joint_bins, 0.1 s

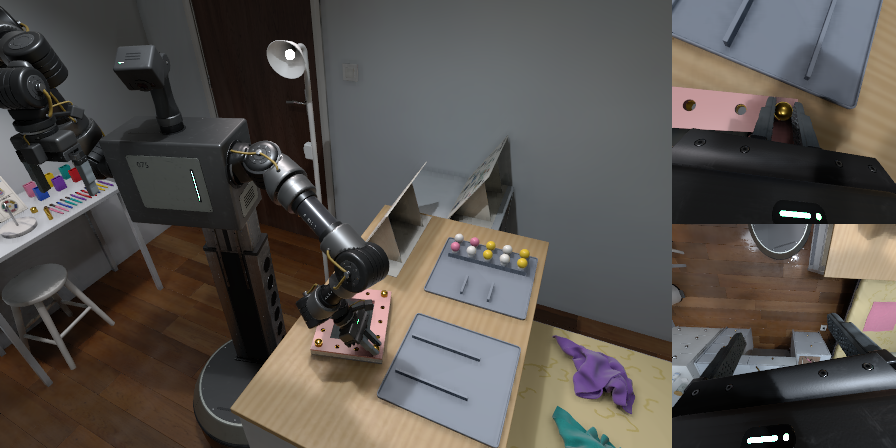R joints 163 4 -121 98 -52 69 -172, 384 -52 672, 0 0 -100, 0 100 0, 110. L joints 61 52 -140 114 -77 -63 83, 204 565 51, 7 65 -76, 99 -11 0, 23. Torso joints 846. Base. Camera 1014 683 1100, -78 -20 -59, -21 98 -6

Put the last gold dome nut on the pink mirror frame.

128 128 127 128 128 128 127 255 127 129 129 129 130 125 122 28 128 128 128 128
